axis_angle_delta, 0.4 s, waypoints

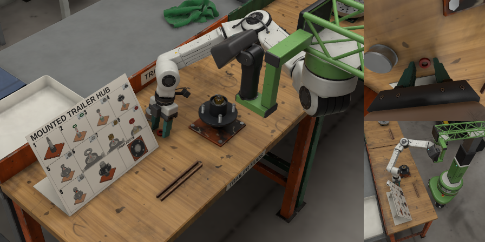R 827 146 18, 1 17 -99, -100 3 0, 46. Base. Camera -147 1054 1280, 51 -53 -68, -72 -69 0

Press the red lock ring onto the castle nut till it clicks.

position: 0.0 0.0 -0.4; gripper: 1.9
base: 0.0 0.0 0.0
